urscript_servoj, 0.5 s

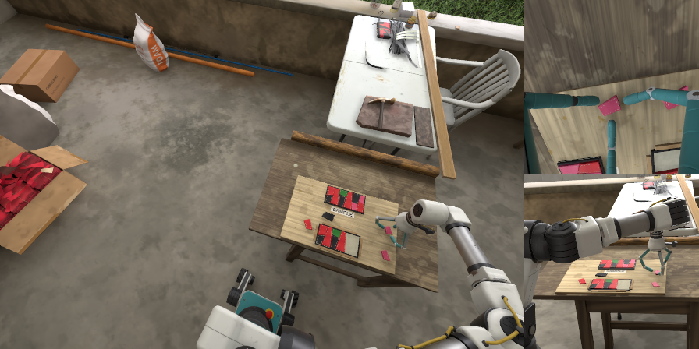R joints 106 58 -120 73 -79 68 47, 620 -417 1, 0 0 -100, -81 58 0, 45, tips 0 -29 167, 25 15 168, -25 15 167. Torso joints 223. Base. Camera 182 15 1026, 43 19 -89, 39 -92 -1
servoj([1.8584, 1.0101, -2.0927, 1.2694, -1.3829, 1.1920, 0.8288])
rq_move(189)
set_thumb([0.000, -0.029, 0.167])
set_index([0.025, 0.015, 0.168])
set_middle([-0.025, 0.015, 0.167])
set_torso([0.223])
set_base([0.000, 0.000, 0.0000])

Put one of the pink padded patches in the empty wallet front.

servoj([1.8460, 1.0076, -2.0925, 1.2670, -1.3845, 1.1805, 0.8300])
rq_move(215)
set_thumb([0.000, -0.019, 0.167])
set_index([0.017, 0.010, 0.168])
set_middle([-0.017, 0.010, 0.167])
set_base([0.000, 0.000, 0.0004])
